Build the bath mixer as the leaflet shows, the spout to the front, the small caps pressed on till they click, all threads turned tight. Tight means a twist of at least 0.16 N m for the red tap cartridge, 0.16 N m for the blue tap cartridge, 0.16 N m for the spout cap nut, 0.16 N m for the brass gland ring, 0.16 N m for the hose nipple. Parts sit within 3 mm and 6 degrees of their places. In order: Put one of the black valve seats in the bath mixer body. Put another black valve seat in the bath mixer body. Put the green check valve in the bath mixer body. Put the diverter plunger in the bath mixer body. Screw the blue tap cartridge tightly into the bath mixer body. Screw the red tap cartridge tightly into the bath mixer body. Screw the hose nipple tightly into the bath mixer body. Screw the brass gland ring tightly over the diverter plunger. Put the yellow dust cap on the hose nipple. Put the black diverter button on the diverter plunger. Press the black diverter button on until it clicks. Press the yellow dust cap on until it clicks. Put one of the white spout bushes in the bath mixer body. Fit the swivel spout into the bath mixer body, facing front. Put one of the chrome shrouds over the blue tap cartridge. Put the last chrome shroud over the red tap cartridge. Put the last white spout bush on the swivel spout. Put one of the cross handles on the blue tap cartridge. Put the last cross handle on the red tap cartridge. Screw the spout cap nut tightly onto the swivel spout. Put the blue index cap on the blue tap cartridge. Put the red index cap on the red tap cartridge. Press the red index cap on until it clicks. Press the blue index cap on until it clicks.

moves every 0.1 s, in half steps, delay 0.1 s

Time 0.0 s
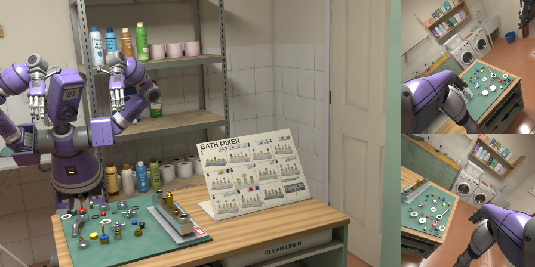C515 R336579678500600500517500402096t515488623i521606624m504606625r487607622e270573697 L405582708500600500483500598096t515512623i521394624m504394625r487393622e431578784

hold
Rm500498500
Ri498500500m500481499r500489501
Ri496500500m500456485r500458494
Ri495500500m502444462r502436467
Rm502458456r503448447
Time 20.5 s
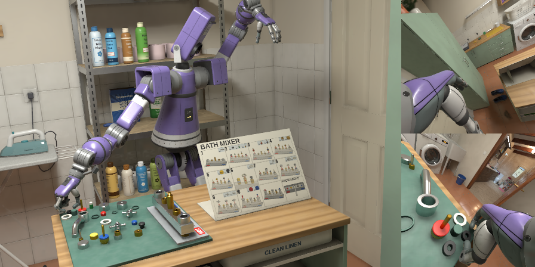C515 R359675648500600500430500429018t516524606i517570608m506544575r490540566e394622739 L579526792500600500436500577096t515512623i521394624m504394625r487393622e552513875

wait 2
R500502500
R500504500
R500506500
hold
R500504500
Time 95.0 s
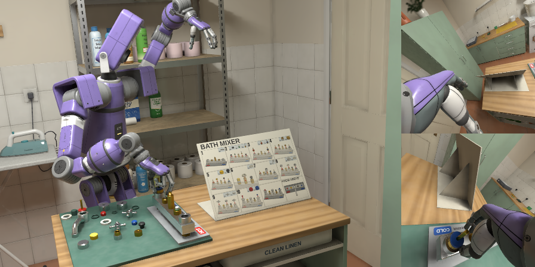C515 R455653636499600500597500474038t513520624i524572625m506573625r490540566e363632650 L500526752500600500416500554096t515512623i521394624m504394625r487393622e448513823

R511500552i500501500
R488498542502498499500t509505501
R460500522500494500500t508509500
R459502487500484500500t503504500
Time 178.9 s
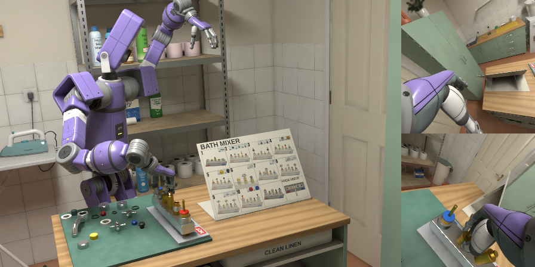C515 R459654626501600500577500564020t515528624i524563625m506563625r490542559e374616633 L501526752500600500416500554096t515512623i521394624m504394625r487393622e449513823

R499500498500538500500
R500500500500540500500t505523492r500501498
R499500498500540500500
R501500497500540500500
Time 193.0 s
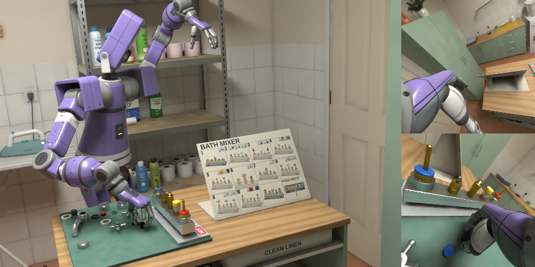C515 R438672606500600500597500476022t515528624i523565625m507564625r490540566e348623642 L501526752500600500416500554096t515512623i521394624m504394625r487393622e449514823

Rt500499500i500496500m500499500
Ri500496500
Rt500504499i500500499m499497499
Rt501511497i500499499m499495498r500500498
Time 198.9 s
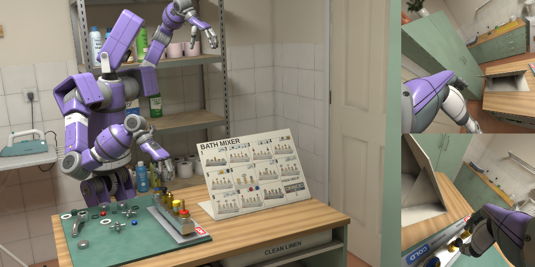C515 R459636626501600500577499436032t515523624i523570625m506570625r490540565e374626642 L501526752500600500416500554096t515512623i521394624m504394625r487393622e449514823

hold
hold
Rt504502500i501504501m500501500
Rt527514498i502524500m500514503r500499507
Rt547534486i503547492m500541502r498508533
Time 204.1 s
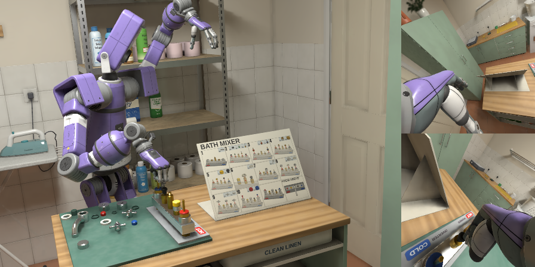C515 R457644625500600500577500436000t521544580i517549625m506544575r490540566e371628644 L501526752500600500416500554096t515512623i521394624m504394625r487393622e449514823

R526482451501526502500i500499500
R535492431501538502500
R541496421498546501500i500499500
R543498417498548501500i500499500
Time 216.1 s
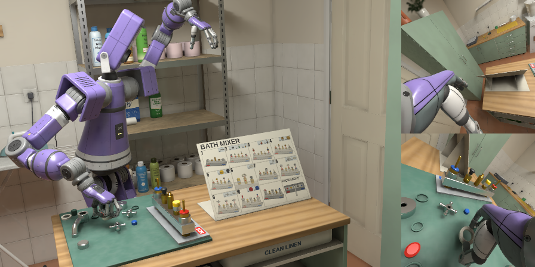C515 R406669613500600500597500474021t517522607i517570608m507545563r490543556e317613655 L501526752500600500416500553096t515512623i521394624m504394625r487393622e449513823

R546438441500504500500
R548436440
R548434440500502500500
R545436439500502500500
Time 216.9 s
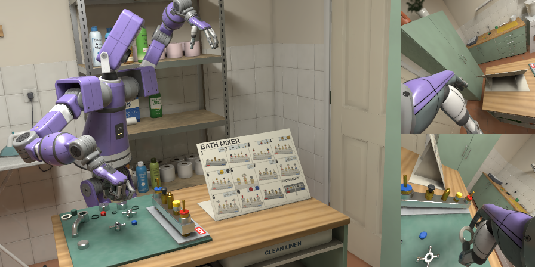C515 R425643589500600500596500471021t517522607i517570608m507545562r490543556e337602632 L501526752500600500416500554096t515512623i521394624m504394625r487393622e449513823

R510486486
R507492493
hold
R500500500500502500500
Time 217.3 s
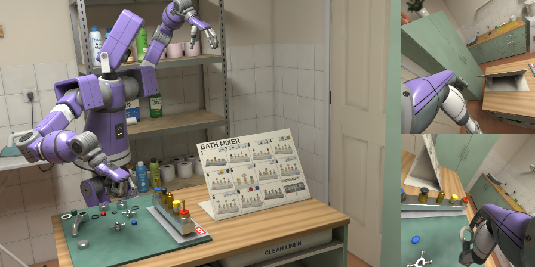C515 R427640587500600500596500471021t517522607i517570608m507545562r490543556e341601630 L501526752500600500416500554096t515512623i521394624m504394625r487393622e449513823

hold
hold
hold
B501502499
B503505497
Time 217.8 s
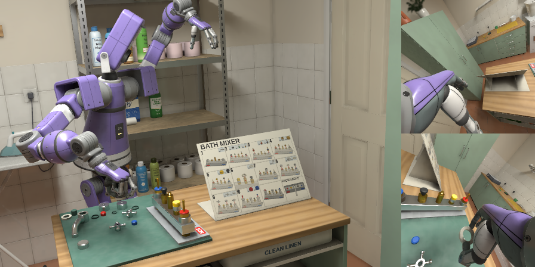C515 R427640587500600500595500470021t517522607i517570608m507545562r490543556e341601630 L501526752500600500416500554096t515512623i521394624m504394625r487393622e449513823

B504510495
B506514493
B508517492
B510520490
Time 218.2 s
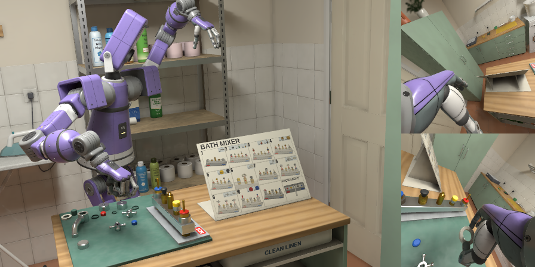C515 R428640589500600500595500468021t517522607i517570608m507545562r490543556e343601633 L505526753500600500416500555096t515512623i521394624m504394625r487393622e454513825

B512523488
B513526486
B514529485
B515531484
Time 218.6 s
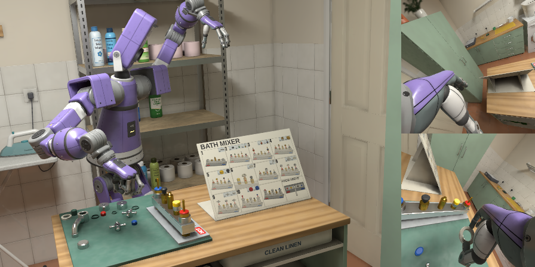C515 R433640593500600500593500464021t517522607i517570608m507545562r490543556e349601641 L516526754500600500419500558096t515512623i521394624m504394625r487393622e466513828

B516533483
B517535481
R502500499 B518537481
B518537481
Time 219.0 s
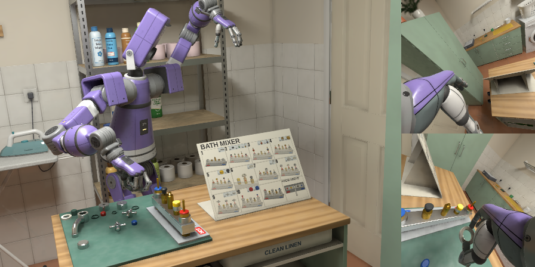C515 R439640600500600500591500459021t517522607i517570608m507545562r490543556e357601652 L531526756500600500422500563096t515512623i521394624m504394625r487393622e485513832

B519537481
B519537480
B519538480
B517536481
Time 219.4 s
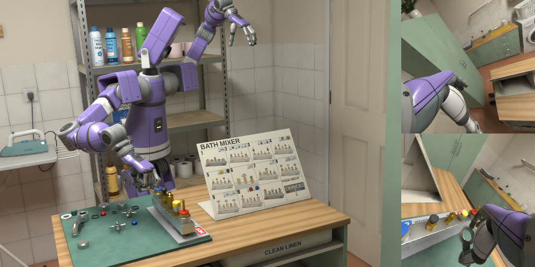C515 R447640607500600500589500454021t517522607i517570608m507545562r490543556e368601663 L548526757500600500426500567096t515512623i521394624m504394625r487393622e506513836

B517535482
B517534482
B516532483
B515530484
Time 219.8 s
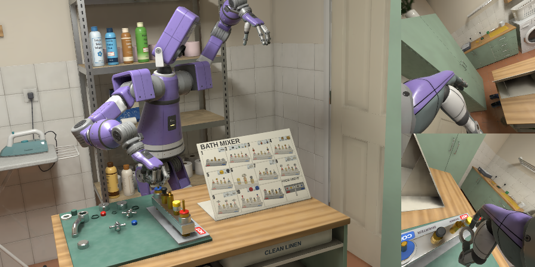C515 R454640613500600500586500449021t517522607i517570608m507545562r490543556e379601673 L563526757500600500430500571096t515512623i521394624m504394625r487393622e526513838

B513527486
B512525487
B510522489
B509518490
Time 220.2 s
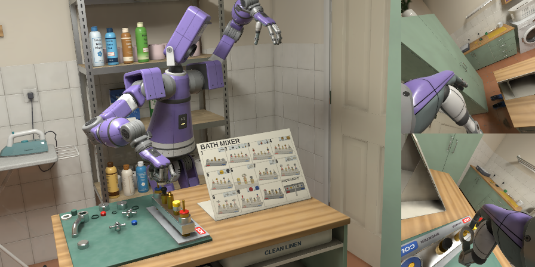C515 R460640617500600500584500445021t517522607i517570608m507545562r490543556e387601681 L575526757500600500433500574096t515512623i521394624m504394625r487393622e542513839

B507515492
B505511494
B504507497
B502503498
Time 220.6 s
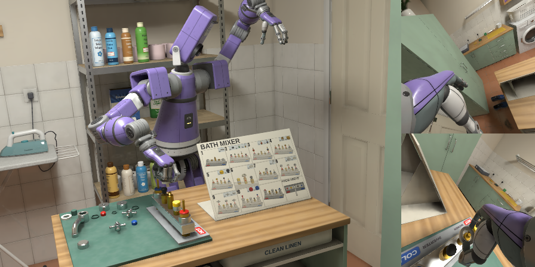C515 R463640619500600500583500444021t517522607i517570608m507545562r490543556e392601685 L581526756500600500435500576096t515512623i521394624m504394625r487393622e551513839

hold
hold
hold
hold
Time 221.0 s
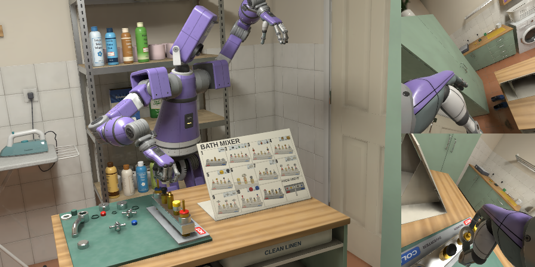C515 R462640619500600500582500443021t517522607i517570608m507545562r490543556e393601686 L581526756500600500435500576096t515512623i521394624m504394625r487393622e552513839

hold
hold
hold
R504504488
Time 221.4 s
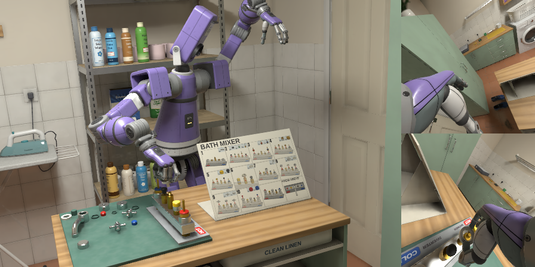C515 R463640619500600500582500443021t517522607i517570608m507545562r490543556e393601686 L582526756500600500435500576096t515512623i521394624m504394625r487393622e552513839

R510508478t499504497i500496499
R513518471
R513526471
R509524480
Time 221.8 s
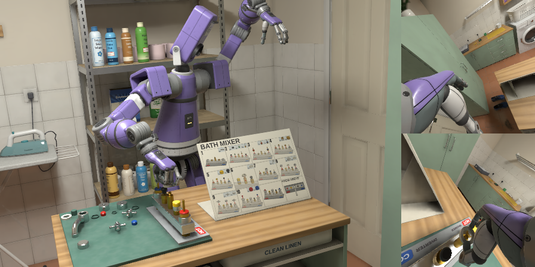C515 R464643614500600500583500443021t516523606i517571608m507545562r490543556e397603683 L582526756500600500435500576096t515512623i521394624m504394625r487393622e552513839

R504514488
R501506494
hold
hold
hold
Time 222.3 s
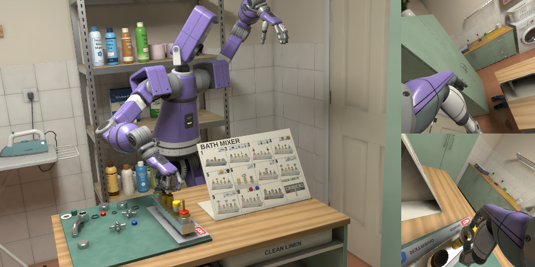C515 R465646612500600500582500443021t516523606i517572608m507545562r490543556e401606682 L582526756500600500435500576096t515512623i521394624m504394625r487393622e552513839

hold
R497506499
R497512499
R497518499
R497522499
R500520500t501503499i501494498
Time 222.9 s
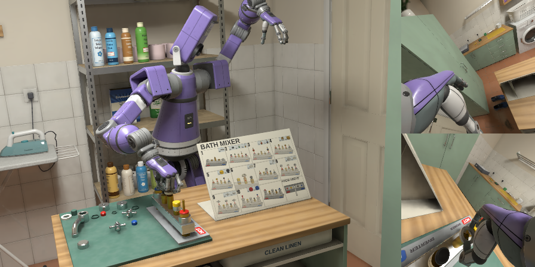C515 R465648611500600500582500443021t516523606i517572608m507545562r490543556e401606683 L581526756500600500435500576096t515512623i521394624m504394625r487393622e552513839

R501514502
R500508500
R500504500498500501500
hold
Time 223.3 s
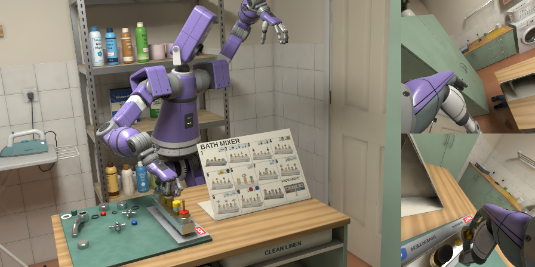C515 R465651612500600500582500443021t517522606i517571608m507545562r490543556e401608683 L581526756500600500435500576096t515512623i521394624m504394625r487393622e552513839

hold
R500504500
R500510500
R500510500503500501500
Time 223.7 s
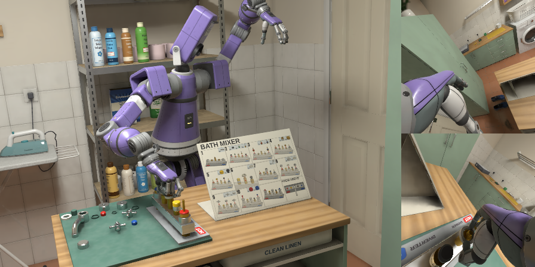C515 R465652612500600499582500443021t517522606i517571608m507545562r490543556e401608683 L581526756500600500435500576096t515512623i521394624m504394625r487393622e552513839

hold
hold
R500500500
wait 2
Rt499502499i500496499
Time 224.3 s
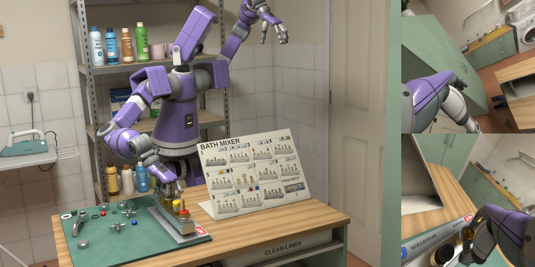C515 R465653611500600501582501443021t517522606i517571608m507545562r490543556e402608683 L581526756500600500435500576096t515512623i521394624m504394625r487393622e552513839

Rt500501500i500498500
R500500500499500498500t500499500i500501500
Rt500498500
R500496500t500498500i500502500
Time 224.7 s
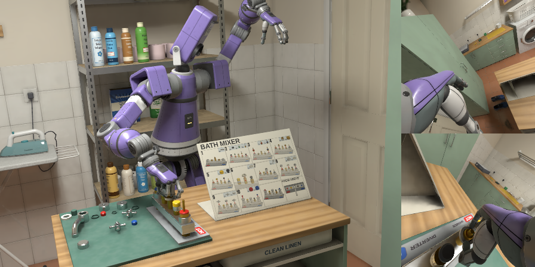C515 R465653611500600500582500443022t517522606i517572608m507545562r490543556e401608683 L582526756500600500435500576096t515512623i521394624m504394625r487393622e552513839

R500490500t500497500i500503500
R500482500t499495501i499506500m500499503r500499502
R500474500t499495501i499506500m500499506r500499505
R500462500i499504500r500499505
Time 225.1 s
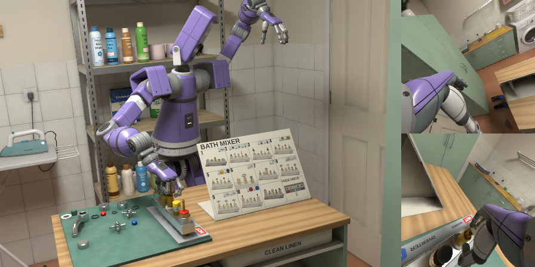C515 R465650611500600500582500443028t517517607i516576608m507544564r490542557e401607683 L582526756500600500435500576096t515512623i521394624m504394625r487393622e552513839

R500452500m499500506r500499505
R500450500m499500506r500499505
R500454500r500499504
R500468500m500500503r500499503
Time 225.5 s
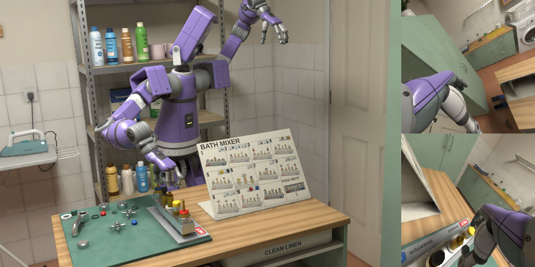C515 R465640611500600500582500443032t516515607i516579608m506544572r490541564e400604682 L581526756500600500435500576096t515512623i521394624m504394625r487393622e552513839

R499478498
R500488500m500500501
hold
hold
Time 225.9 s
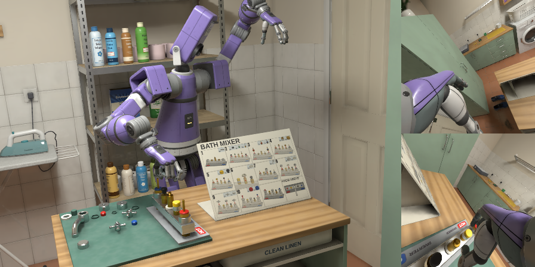C515 R465636611500600500582500443032t516515607i516579608m506544574r490540566e400602681 L582526756500600500435500576096t515512623i521394624m504394625r487393622e552513839

R500500500
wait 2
Rt500500501i500501502m500500501
Rt501496508i501507510m500501512
Rt501487515i502516516m499513534
Rt498478514i506522513m499543547
Rt499478508i506515507m500557538
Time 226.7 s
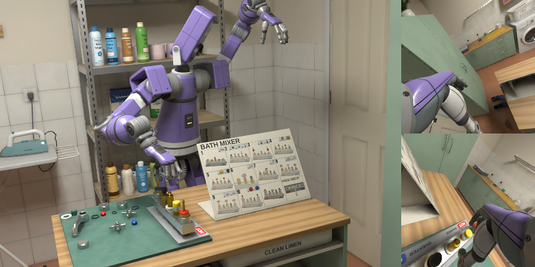C515 R465636611500600500582500443048t517507619i517592622m505548598r490540566e400602681 L581526756500600500435500576096t515512623i521394624m504394625r487393622e552513839

Ri506506501m501548517
Rt500494499i503503499m501527502
Rt499498499m501510499
hold
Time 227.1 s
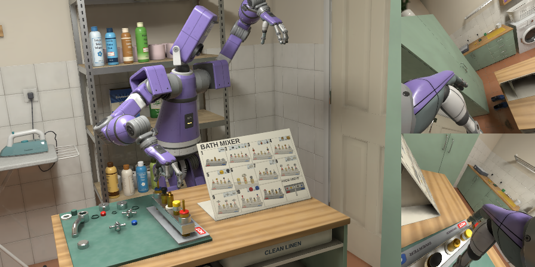C515 R465636611500600500582500443096t516489623i523600626m506604626r490540566e400602681 L582526756500600500435500576096t515512623i521394624m504394625r487393622e552513839

Rt499503501i501502499m500499500
R491502501500508500500t500512502i501496500m500493500
R478504499500518500500t500517502i501491500m500488500
R461510501500532500500i500494499m500488500
